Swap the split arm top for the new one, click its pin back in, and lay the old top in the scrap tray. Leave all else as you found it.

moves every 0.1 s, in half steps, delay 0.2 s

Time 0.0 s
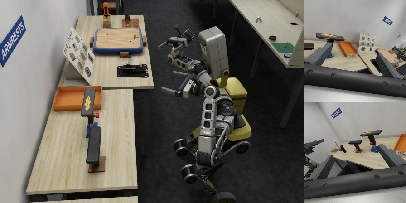C538 R518698628435507425427522565110e540755706 L517691537413507549547481586110e562746468

hold
R500496500 L500496500
R500488500e500488500 L500488500e500488500
R500474500e498476499 L500476500e500476500
R500462500e500464500 L500462500e500464500
R500454500e503454503 L500454500e500454500
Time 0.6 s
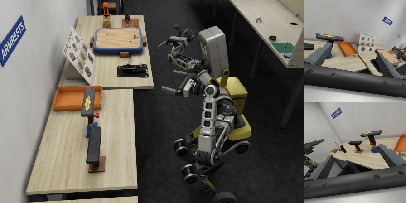C538 R518696628435507425427522565110e540754706 L517689537413507549547481586110e562745468

R500448500e505446505 L500448500e498448501
R500452500e503450503 L500452500e498454501
R500456500e502454501 L500454500e498456501
R500458500e500458500 L500458500e500458500
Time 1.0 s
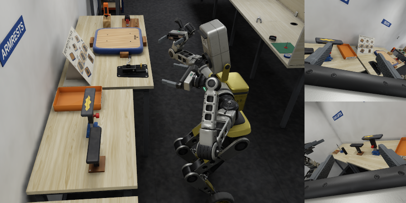C538 R518686628434507425427522565110e540744707 L517679537413507549547481586110e561735469

R500458500e500458500 L500458500e500458500
R500462500e498462499 L500462500e502462501
R500464500e500464500 L500464500e500464500
R500466500e500466500 L500466500e500466500
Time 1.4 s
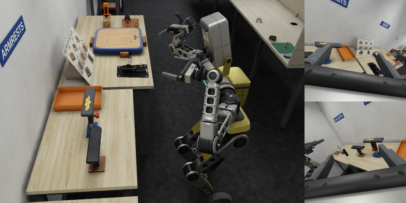C538 R518677628435507425427522565110e541734707 L517670537413507549547481586110e561726469

R500466500e500466500 L500464500e500466500
R500466500e498468499 L500466500e502468501
R500464500e499466498 L500466500e502466499
R500460500e498460499 L500462500e502462501
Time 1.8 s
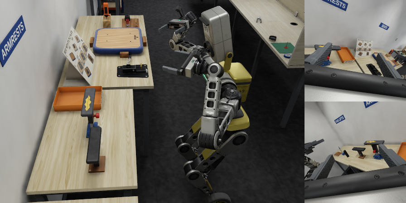C538 R518669628435507425427522565110e541726707 L517662537413507549547481586110e561718469

R500464500e500462500 L500464500e500462500
R500470500e500470500 L500470500e500468500
R500470500e500470500 L500468500e500468500
R500472500e499472498 L500470500e502470501
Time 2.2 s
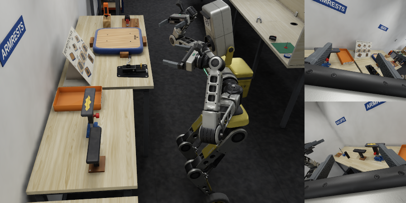C538 R518661628434507425427522565110e541718707 L517655537413507549547481586110e561710469

R500480500e492482492 L500480500e505480497
hold
hold
R500500500
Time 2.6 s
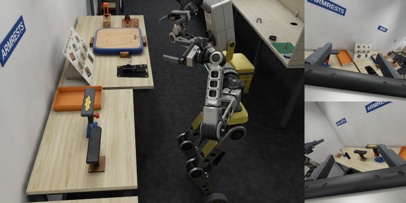C538 R518656628435507425427521565110e540713706 L517649537413507549547481586110e561704468

hold
hold
B502500501
B509500507
B522500516
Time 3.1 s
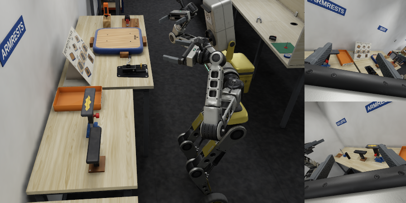C538 R518657628435507425427522565110e539713706 L517650537413507549547481586110e562704468

B537501526
L495502496 B549502534
R495500496 B557502540
B561502544
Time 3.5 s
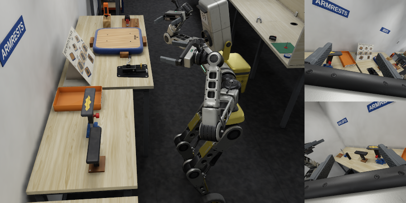C538 R509656623438507422425521562110e526713702 L512649532411507545543481588110e559704465

B561502544
B558502542
B551502537
B541502530
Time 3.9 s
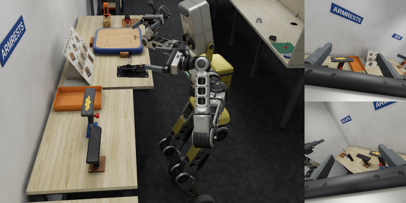C538 R480657605448507415417522552110e488713686 L495650515406507533531481593110e550704455

B529501521
L503498502 B515500511
R504500505 L502498504
hold
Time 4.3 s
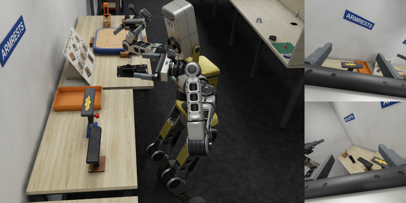C538 R462657590456507411413522545110e462713670 L484650502403507525523481595110e545704447

hold
hold
hold
hold
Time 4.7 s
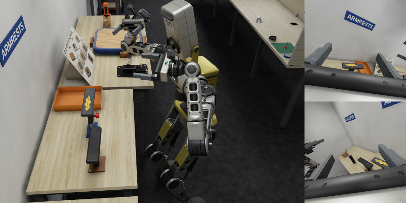C538 R461656589457507410413521544110e460713670 L484649501403507524522481596110e545704446

hold
E490510
E467535
E440564
E424583
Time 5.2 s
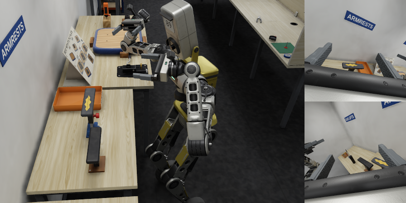C538 R461657589457507410413522544110e460713670 L483649501403507524522481596110e545704446

E428579
E451553
hold
hold
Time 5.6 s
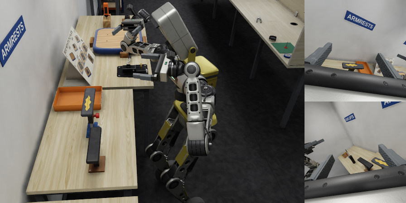C538 R461657589457507410413522544110e460713670 L483649501403507524522481596110e545704446

hold
hold
hold
hold
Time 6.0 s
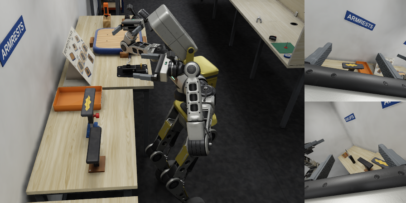C538 R461657589457507410413522544110e460713670 L483649501403507524522481596110e545704446

L493512507499498496460
L484528513498496489460
L471550526493494483461
L462572534490492474500
L455584541491490470500
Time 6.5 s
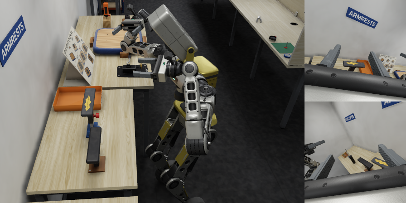C538 R461657589457507410413522544110e460713670 L481654503403512522519481596070e544703447

L452590543491490470500
L454592543490490472500
L457592541490490472500
L457592541492492474500
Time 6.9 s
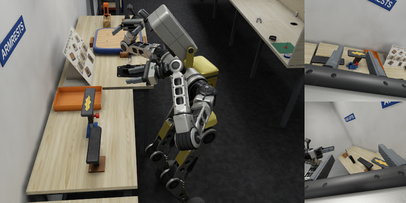C538 R461657589457507410413522544110e460713670 L471672512407534513509485599056e534700450

L459592542492492476500
L461592542493492481500
L461592542493492483500
L461592542494494485500
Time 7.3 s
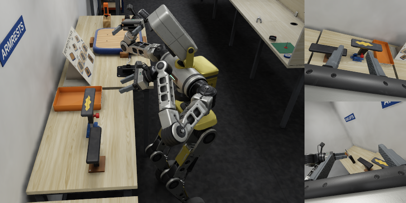C538 R461657589457507410413522544110e460713670 L462692521414551505500491600056e521700456

L462592542496496487500
L463592540496496489500
L463592540496496489500
L464592543497498491500
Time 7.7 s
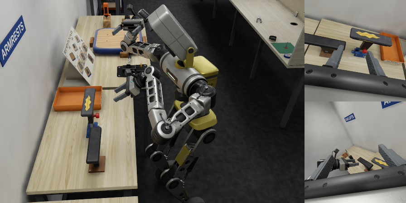C538 R461657589457507410413522544110e460713670 L453712530420560499495495600056e511706464

L464592543497498493500
L463592540497498495500
L463592538499498496500
L465592539
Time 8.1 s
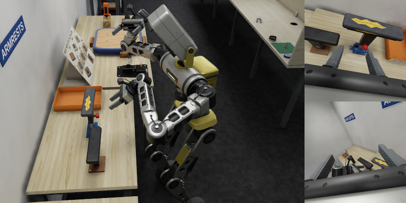C538 R461657589457507410413521544110e460713670 L445732539424565495492499600056e505715473

L465592539498500498500
L467588537498500498500
L470580534e488518535
L478560525e486496524
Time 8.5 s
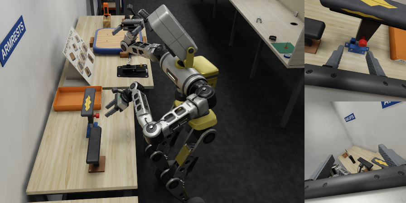C538 R461657589457507410413522544110e460713670 L438752547425566493491500600056e501724482

L485538516500500500500e489494514
L493518507
hold
hold
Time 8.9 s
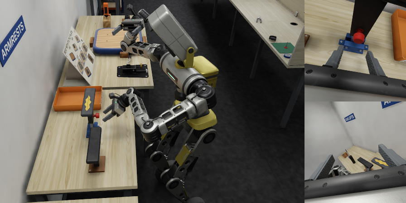C538 R461657589457507410413522544110e460713669 L433764552426567493491500600056e499726488

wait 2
L494500499
L488498498
L476498498
L468498499
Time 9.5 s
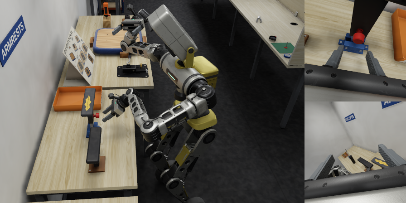C538 R461657589457507410413522544110e460713670 L433764552426567493491500600056e499726488

L464498498
L464498498
L472498497
L484498499
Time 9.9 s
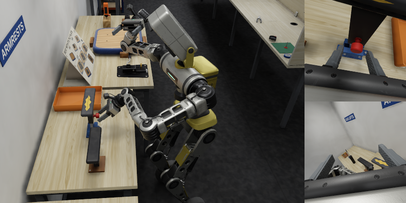C538 R461657589457507410413522544110e460713670 L426763551426567493491500600056e498726490

L494498501
hold
hold
L500500500500500500460
L500500500500500500460
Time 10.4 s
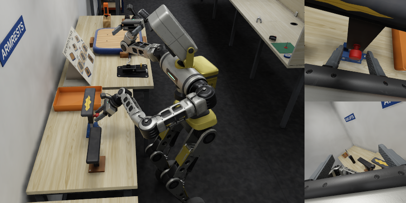C538 R461657589457507410413522544110e460713670 L422763551426567493491500600056e497725491

L500500500500500500460
L500500500500500500473
hold
hold
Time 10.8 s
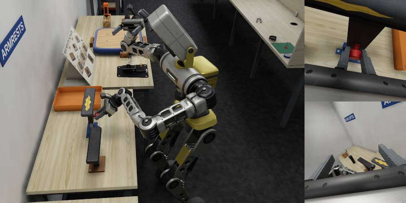C538 R461657589457507410413522544110e460713670 L422763551426567493491500600027e497725491

R495504495500500498470
R486512489503500494500
R471528477506502489500
R454544462507502481500
R443558450512504478500
R438564445514506476500e495488495 L504500501
